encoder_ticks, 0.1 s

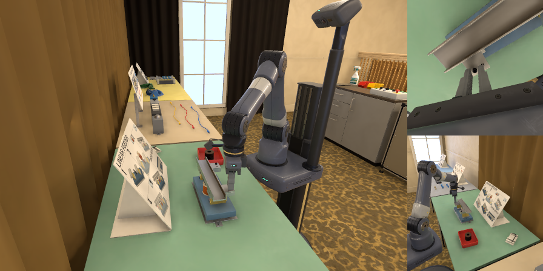R joints -28 34 80 0 66 -121, 480 222 122, 0 0 -100, -52 -86 0, 15. Torso joints 492. Base. Camera 900 779 586, -45 -81 -38, -88 48 2
1731,2430,2956,2047,2802,671,15,492,0,0,2048

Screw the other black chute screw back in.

1731,2432,2955,2047,2802,352,15,492,0,0,2048
